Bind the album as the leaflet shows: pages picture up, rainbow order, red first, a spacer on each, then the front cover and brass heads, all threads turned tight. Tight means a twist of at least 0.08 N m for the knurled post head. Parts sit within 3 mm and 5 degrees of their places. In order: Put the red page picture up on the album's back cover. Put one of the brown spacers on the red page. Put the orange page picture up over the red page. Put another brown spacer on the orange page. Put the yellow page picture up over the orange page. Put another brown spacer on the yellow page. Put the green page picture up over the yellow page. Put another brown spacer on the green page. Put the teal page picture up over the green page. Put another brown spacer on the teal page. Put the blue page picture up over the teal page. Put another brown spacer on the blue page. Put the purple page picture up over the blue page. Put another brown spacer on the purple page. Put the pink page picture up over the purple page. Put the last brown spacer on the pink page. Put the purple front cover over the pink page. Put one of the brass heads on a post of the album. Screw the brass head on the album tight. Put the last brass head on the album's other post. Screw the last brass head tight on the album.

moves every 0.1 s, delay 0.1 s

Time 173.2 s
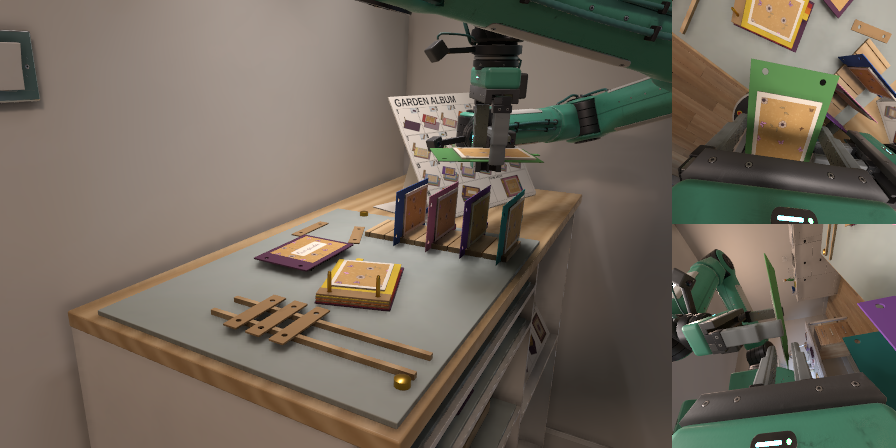C517 R565537466495501400500600501022e647535570 L556538453499600502505498600104e510479373

R507504519510493502500 L485510488500486500500e502507480
R508506510514491502500 L481513495500484500500e501507486
R509506505515490502500 L480513498500483500500e501507492
R509507503515490502500 L480513499500482500500
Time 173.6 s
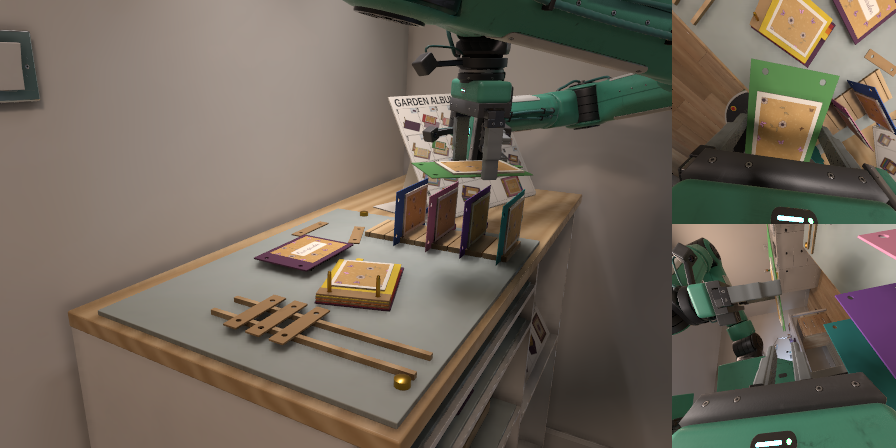C517 R568539473506517402497598517022e647527573 L549543449500600502484498599104e511482364

R509506503516490503500 L480513499500482500500
R509506503516490503500 L480514499500482501500
R508507503516490503500 L480513500500482501500
R508507504515489504500 L481513500500482500500
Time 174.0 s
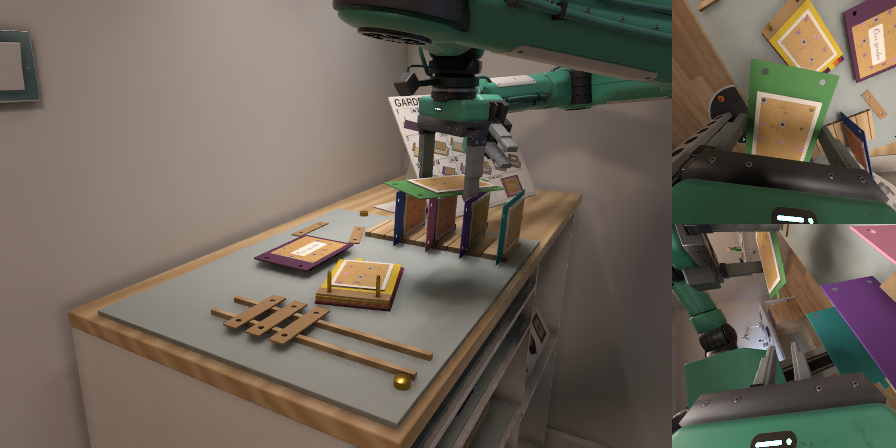C517 R571542474519540410489592539022e642516573 L539549449499600501457498590104e511486360

R509506504515489505500 L481513499500482500500
R508506504515490506500 L480513499500482500500
R508506504515490507500e488474494 L481513499500482500500e500504499
R508506505515490507500 L481513500500482500500
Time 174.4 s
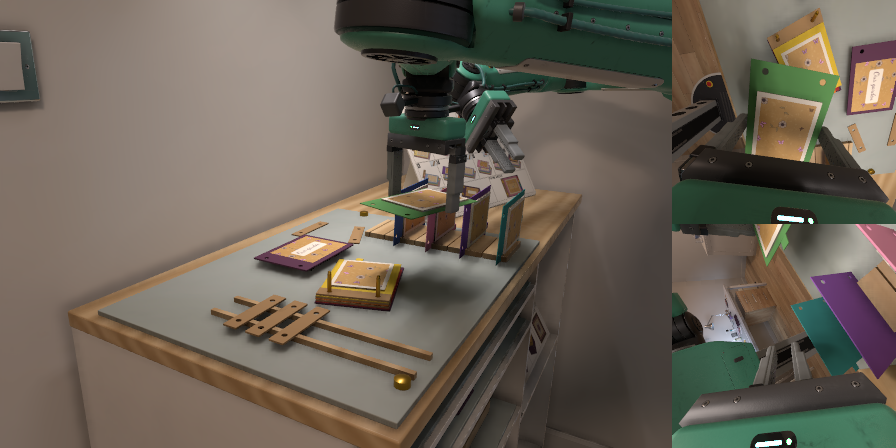C517 R574546476528561426475579556022e637506571 L530555449500600501434499575104e511489358

R507506506515490507500 L481513500500482500500
R507506506514490507500 L480513500500482500500
R507505506514490508500 L480513500500482501500
R507505505513490509500 L481513499500482501500
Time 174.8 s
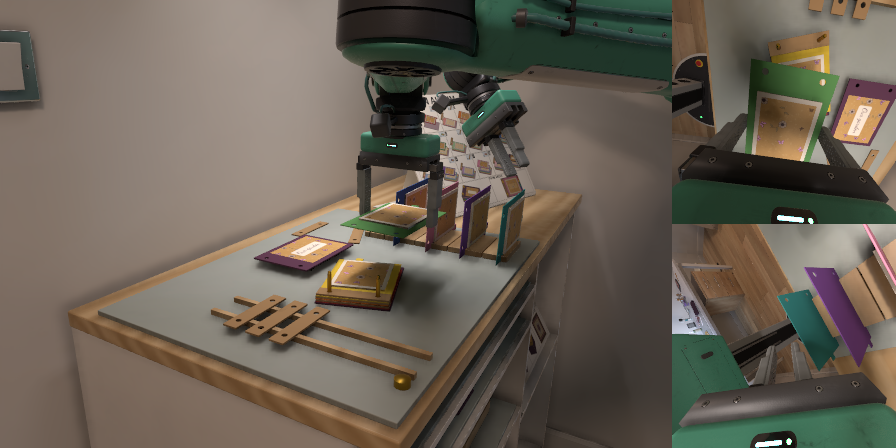C517 R577549479531578446458562566022e633496568 L521561449500600501416499554104e511492357

R506505505512490509500 L482513499500483500500
R505504505512490509500 L483511500500484500500
R504503504509493507500 L487508500500487500500e499501504
R504501503506496505500 L492505500500492500500
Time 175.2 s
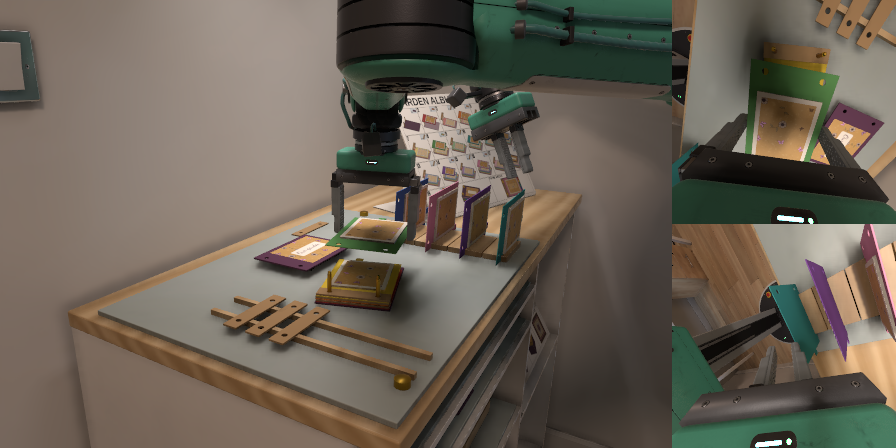C517 R579551481526590466441543568022e630488566 L513567449500600501405500531104e511494357

R503501502503497503500 L497502500500496501500
L499500501500498501500
hold
hold
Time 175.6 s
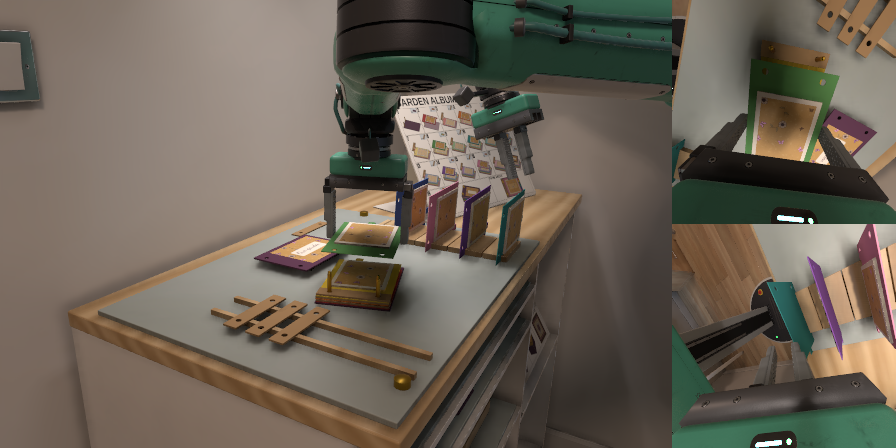C517 R579551481524592470437538568022e630486565 L510569449499600501403499525104e511494358

hold
hold
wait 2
L500501491500500499500
L498503483499500499500
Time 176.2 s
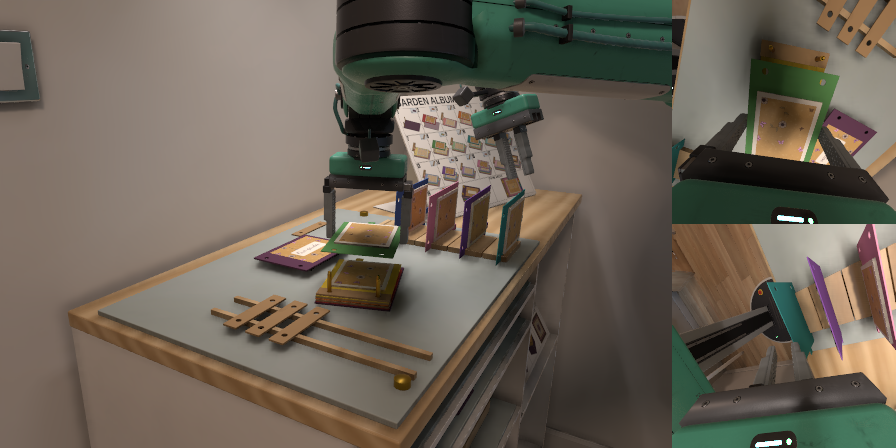C517 R579551481524592470437538568022e630486565 L510569449500600501403499526104e511494358

L498507483
R502499500 L498510488
L499511494
L501510498
